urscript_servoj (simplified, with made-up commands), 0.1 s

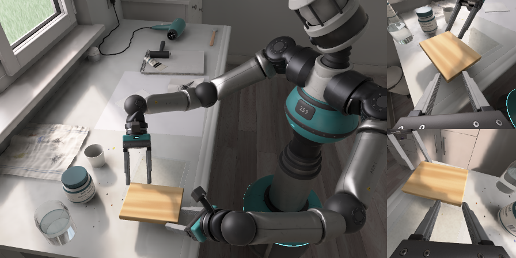R joints 54 23 -19 58 -108 80 -57, 599 -135 57, 35 67 -65, 89 -46 0, 51. L joints 58 26 -42 67 -93 72 -50, 565 41 60, 23 -72 -66, -95 -31 1, 51. Torso joints 92. Camera 753 413 756, -40 -63 -67, -84 54 0
right: servoj([0.9453, 0.4082, -0.3332, 1.0151, -1.8813, 1.4034, -0.9907])
right: rq_move(93)
left: servoj([1.0140, 0.4498, -0.7288, 1.1657, -1.6289, 1.2555, -0.8745])
left: rq_move(93)
set_torso([0.092])

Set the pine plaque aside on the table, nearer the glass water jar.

right: servoj([0.9991, 0.3224, -0.3821, 0.9263, -1.9256, 1.3322, -0.9690])
right: rq_move(97)
left: servoj([1.0823, 0.4211, -0.7117, 0.9365, -1.5707, 1.3100, -1.0722])
left: rq_move(96)
